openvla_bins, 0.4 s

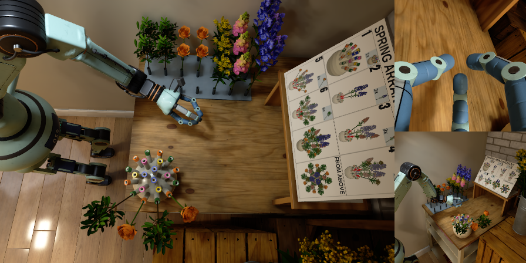R 0 -48 881, 85 49 20, -39 84 -38, 17, tips 0 -16 147, 15 8 147, -14 8 146. Base. Camera 955, 4 -32 -95

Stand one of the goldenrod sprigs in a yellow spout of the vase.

137 84 159 135 127 71 30 128 128 128 128 128 128 128 128 128 128 128 128
